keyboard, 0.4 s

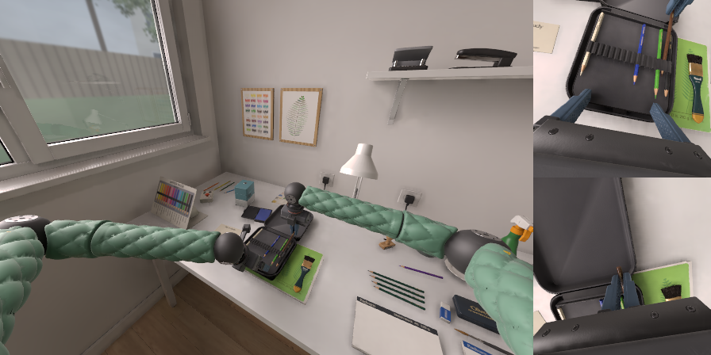R 124 575 649, 6 99 11, 86 1 -51, 7. L -48 588 498, 29 83 48, 86 0 -52, 104. Base. Camera 639, 0 43 90, 100 0 0

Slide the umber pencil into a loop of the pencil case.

R> a11 s17 x7
